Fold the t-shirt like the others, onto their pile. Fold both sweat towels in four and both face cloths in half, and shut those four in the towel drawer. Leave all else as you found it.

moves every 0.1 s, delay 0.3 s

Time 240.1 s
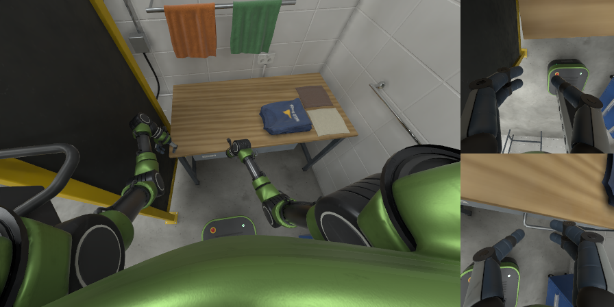C562 R513724370521582553585458533040t500471646i512528646m488528647e548654267 L408704359494599488600506499045t500532646i512469647m488469646e425639286 E492562

R524517503509481487500
R522517502508480487500
R520516501508480487500
R520516498507480487500
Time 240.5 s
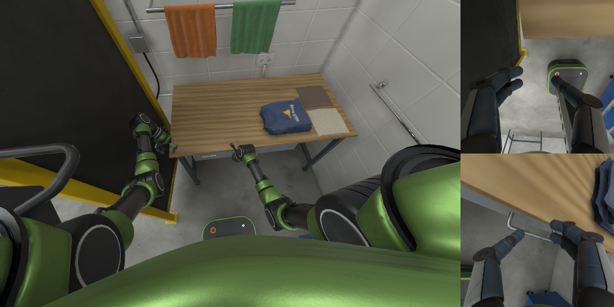C562 R522729373519573565570443543040t500471646i512528646m488528647e550655265 L408704360494599488600506499045t500532646i512469647m488469646e425639286 E492562

R519516496506480487500
R518517494505480487500
R516516493505480486500
R514516491504479487500
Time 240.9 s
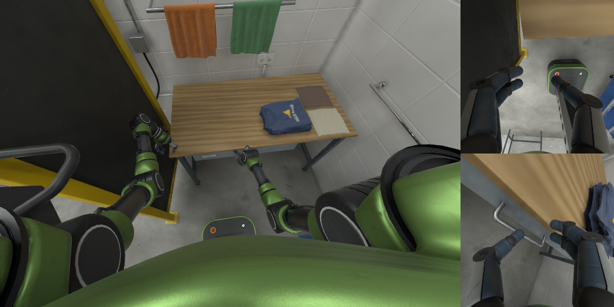C562 R528734373513565575551431551040t500471646i512528646m488528647e551655263 L408704360494599488600506499045t500532646i512469647m488469646e425639286 E492562

R514516490504479487500
R513516488503479487500
R512516486502479487500
R511515484502479487500
